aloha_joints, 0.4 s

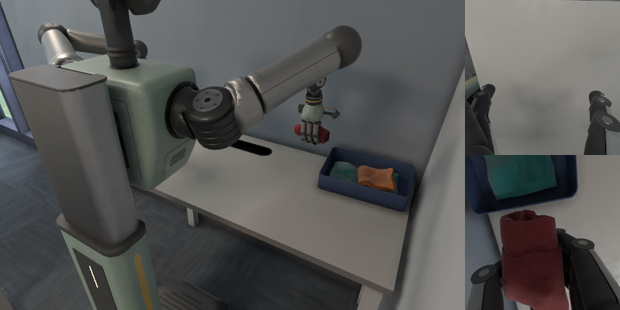R joints 116 34 -130 85 -68 18 -39, 613 -304 167, 5 -7 -100, -100 6 -5, 14, tips 0 -26 145, 23 4 147, 0 5 148, -23 3 146. L joints 126 66 -131 124 -76 7 -40, 420 353 155, 0 0 -100, 100 -7 0, 126, tips 0 76 145, 23 -103 129, 0 -74 147, -23 -102 130. Torso joints 683. Base. Camera -426 -589 726, 73 45 -52, 52 -85 -1
[2.206, 1.150, -2.286, 2.166, -1.327, 0.130, -0.702, 1.00, 0.000, 0.076, 0.145, 0.023, -0.103, 0.129, 0.000, -0.074, 0.147, -0.023, -0.102, 0.130, 2.021, 0.596, -2.270, 1.485, -1.188, 0.316, -0.680, 0.11, 0.000, -0.026, 0.145, 0.023, 0.004, 0.147, 0.000, 0.005, 0.148, -0.023, 0.003, 0.146, 0.683, 0.000, 0.000, 0.000]

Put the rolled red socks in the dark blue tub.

[2.204, 1.150, -2.287, 2.165, -1.326, 0.128, -0.703, 1.00, 0.000, 0.076, 0.145, 0.023, -0.103, 0.129, 0.000, -0.074, 0.146, -0.023, -0.103, 0.128, 1.955, 0.673, -2.275, 1.262, -1.196, 0.300, -0.947, 0.00, 0.000, -0.014, 0.142, 0.023, 0.000, 0.145, 0.000, -0.002, 0.144, -0.023, 0.000, 0.145, 0.684, 0.000, 0.000, 0.000]
